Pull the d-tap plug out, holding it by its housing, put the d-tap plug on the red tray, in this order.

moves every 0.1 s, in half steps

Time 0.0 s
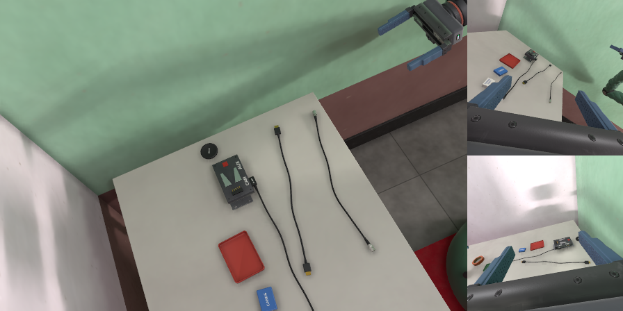C561 R555697410410522463463503593110e643775510 L536741247456520587580465549110e664799179

R503500503500500500493 L503500503
R498506499
R490512497501500498486
R475524492501500496500 L503500500
R461536488504500493493
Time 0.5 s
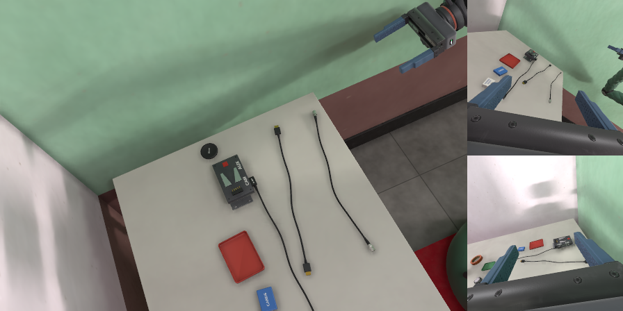C561 R551700408410524463463503593089e642775508 L536741247456520587580464549110e664799179

R443552483505500488500
R432564478506500487493
R426570476507500485500
R423574476509500484492
R426572476507500482500
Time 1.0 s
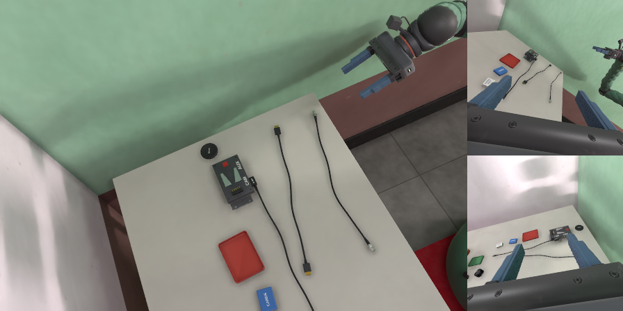C561 R533716403414537465463502593074e634778501 L536741247456521587580464549110e664799179

R424572478508500481493
R427572477508500481500
R427574477508500481493
R427576477508500481500
R429574479510500482493
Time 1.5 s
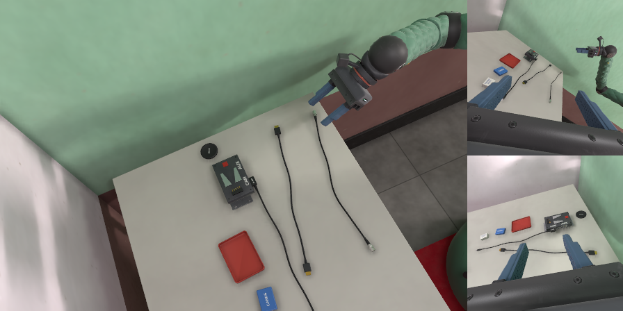C561 R512736396423555468463502593060e624779491 L536741247456521587580464549110e664799179

R430574477510502482500
R430574477508502481493
R430576477508500481500
R430578480508500481500
R432580481507500482500
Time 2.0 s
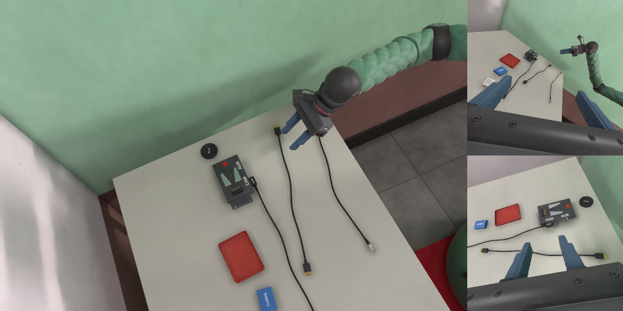C561 R490759389435572474463501593046e613777478 L536741247456521587580464549110e664799179

R433578480509500484500
R436578480509500484500
R436580480507500485497
R443572483506500487497
R452566485505500488500
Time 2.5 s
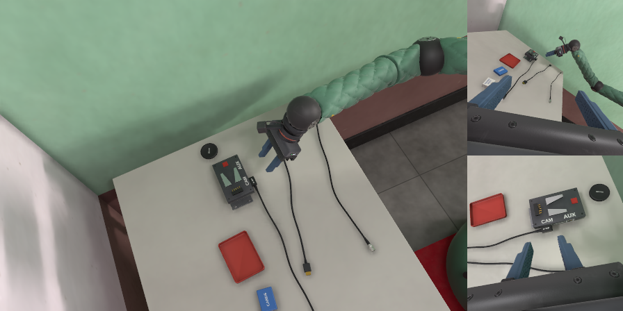C561 R473780384447582478463500593043e603775464 L536741247456521587580464549110e664799179

R467548490504500493500
R481530494503500497500
R491514498501500498500
hold
hold
hold
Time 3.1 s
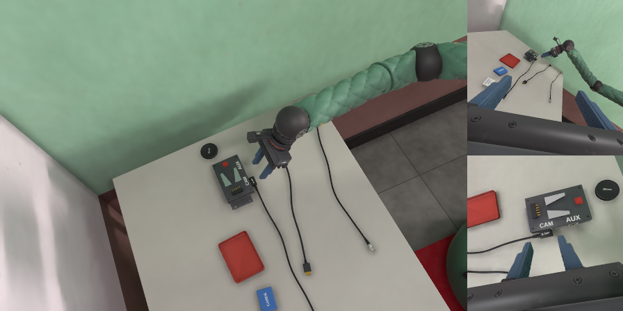C561 R469786382450584480462500593043e600774458 L536741247456520587580464549110e664799179

hold
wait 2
R505500504
hold
hold
R503502500
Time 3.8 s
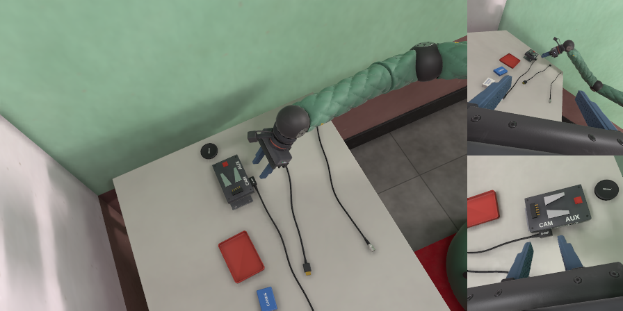C561 R469786383450584480463500593043e600774459 L536741247456520587580464549110e664799179

R502514501501500498500
R500530500
R498542499501500496500
R497548500502500494500
R496544499502500494500
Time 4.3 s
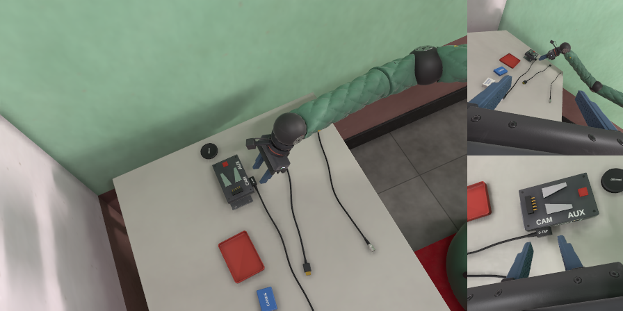C561 R468795382453586481462500593043e600776457 L536741247456520587580464549110e664799179

R494538498
R494528498
R493522499
R493512499
R497506497
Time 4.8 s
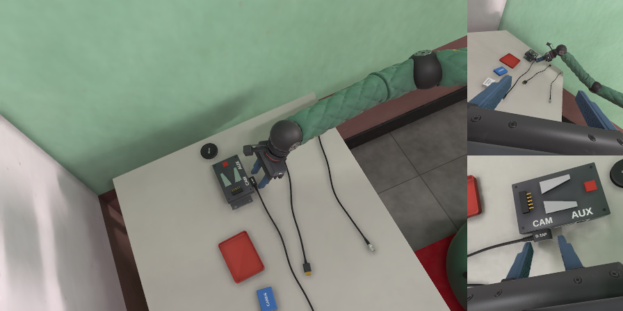C561 R466801382454586481463500593043e600777454 L536741247456520587580464549110e664799179

R501502498
hold
R502500501500500500460
R502500501500500500460
R502500501500500500460
R503500503500500500467
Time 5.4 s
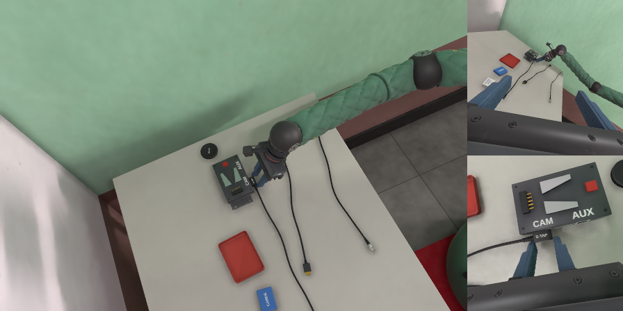C561 R465802381454587481463500593029e599777453 L536741247456520587580464549110e664799179

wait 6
R506500502
R510500503
R516500506
R519500508e504510498
R522500508
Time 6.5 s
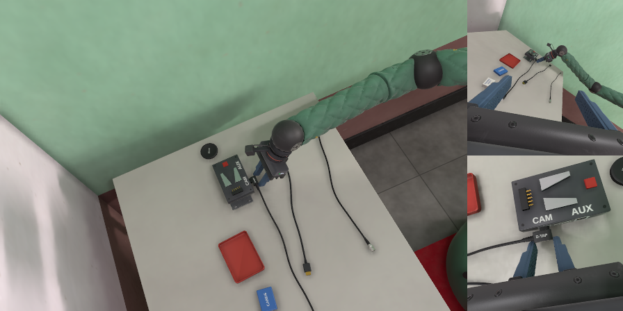C561 R467802382453586481463500593029e601779455 L536741247456520587580464549110e664799179

R518500507
R515500507
R513500506
hold
R504500501
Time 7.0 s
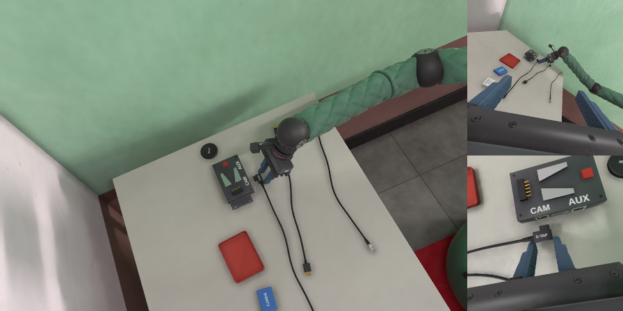C561 R470802383454587481463500593029e603780457 L536741247456520587580464549110e664799179

hold
hold
R503490500
R503478500
R503460497
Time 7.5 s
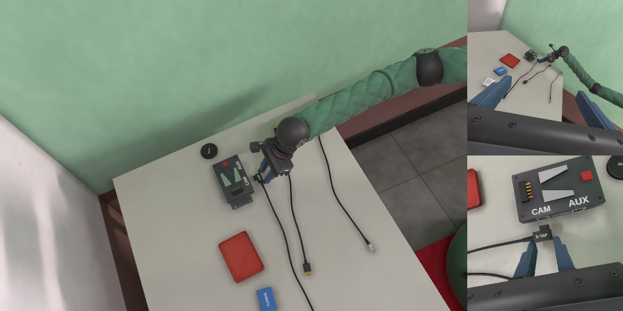C561 R470800383454587481463500593029e602779457 L536741247456520587580464549110e664799179

R502444488
R493434465501500496500
R484434445502500494500
R475448421504500493500
R469468410505502491500
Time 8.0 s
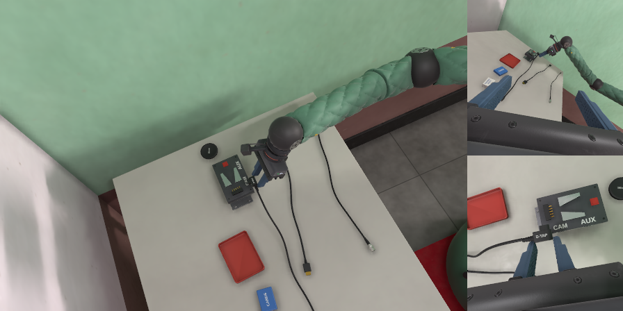C561 R467784372457589482462500593029e593768448 L536741247456520587580464549110e664799179

R467486406505500491500
R464498404504500493500e459454373
R465514405502500491500e467458366
R467526406504500493500e472456360
R468542415504500493500
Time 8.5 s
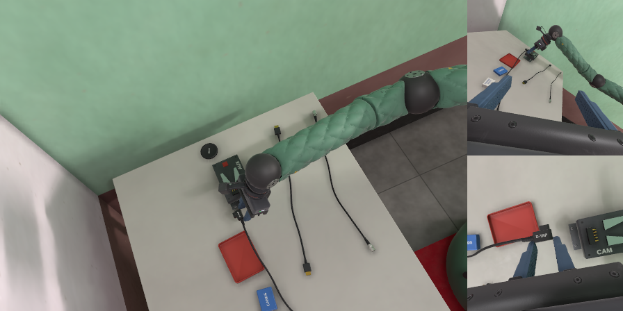C561 R457786346466593486462501593029e584757417 L536741247456520587580464549110e664799179

R473552424502500494500
R481556442503500497500 L503500503
R488550461501502498500
R496536480
R499526489500500500500
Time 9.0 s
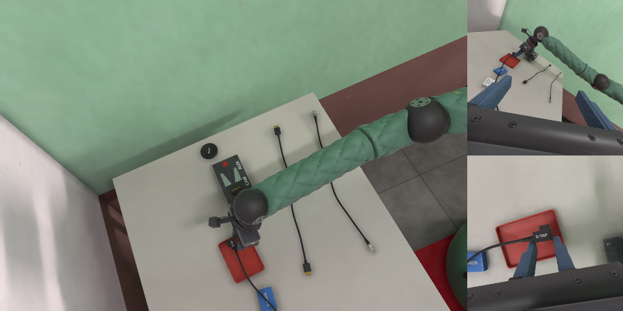C561 R451798332470594487463501593029e582751394 L536741247456520587580464549110e664799179

hold
hold
hold
R506500502
R506502502
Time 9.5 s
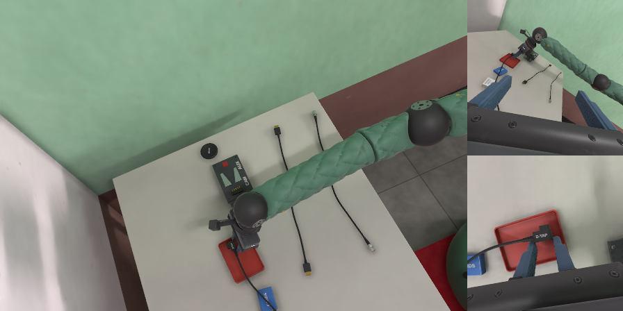C561 R451800331470595488463500593029e583750392 L536741247456520587580464549110e664799179

R509510502
R510518501
R512522502
R512522502
R509518502
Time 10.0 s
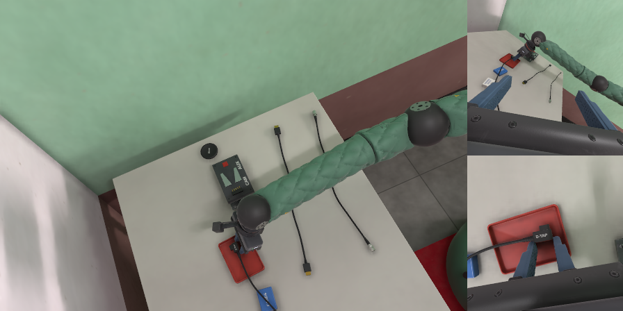C561 R452805331470594488463500593029e583754393 L536741247456520587580464549110e664799179

R507510501500498500500
R507504501
hold
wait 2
R504498501500500500511
hold
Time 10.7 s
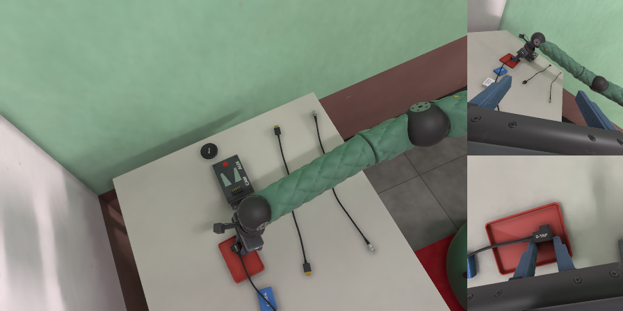C561 R452806331470595487462500593029e583755393 L536741247456520587580464549110e664799179

hold
hold
hold
hold
R506494502
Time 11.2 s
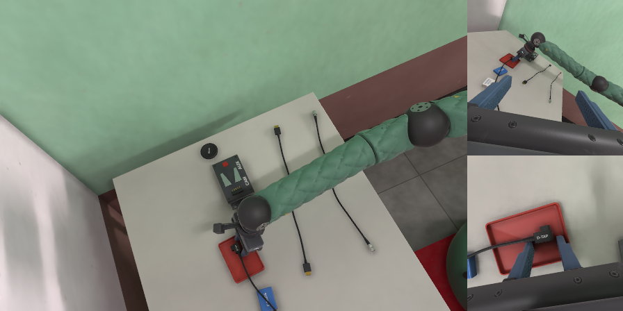C561 R452806331470595488462500593040e583755393 L536741247456520587580464549110e664799179

R507486504
R509468505499500502500
R512448508499500504500
R516430509497500510500
R520414507493500518500e500510558
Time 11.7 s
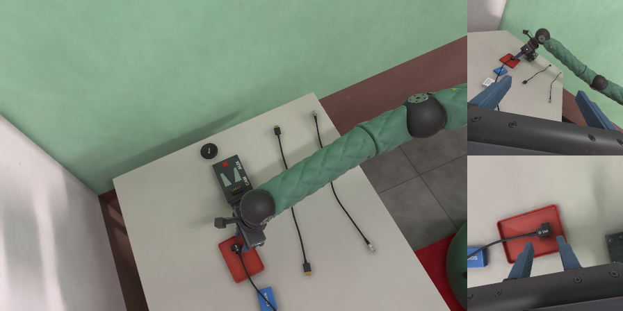C561 R454796332466593487462500593040e583755402 L536741247456520587580464549110e664799179

R521414510492500519500e503512555
R519424508491500516500e502508538
R516440506494500513500e501502524
R513464503496500507500e499496510
R509480502497500503500
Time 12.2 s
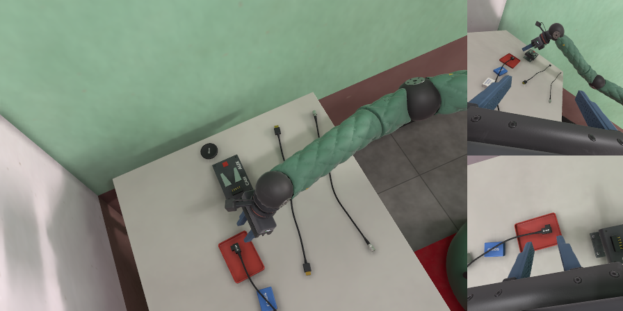C561 R458778333454587482462500593040e584758416 L536741247456520587580464549110e664799179

R505492504
hold
hold
hold
hold
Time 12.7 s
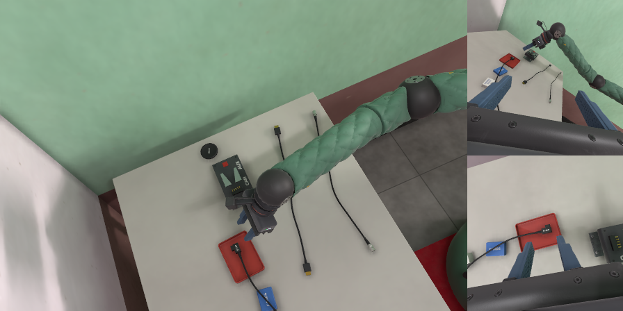C561 R459777334454587481462500593040e584758417 L536741247456520587580464549110e664799179

hold
hold
hold
hold
hold
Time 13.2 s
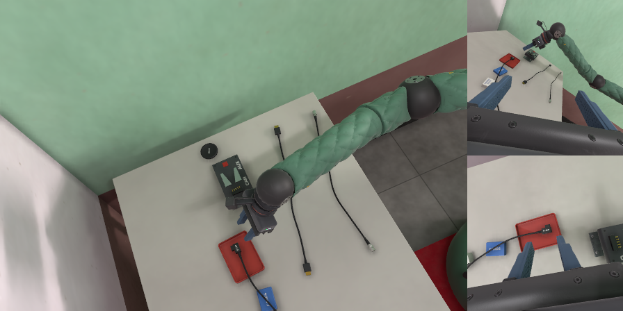C561 R459777334454587481462500593040e584758417 L536741247456520587580464549110e664799179

done
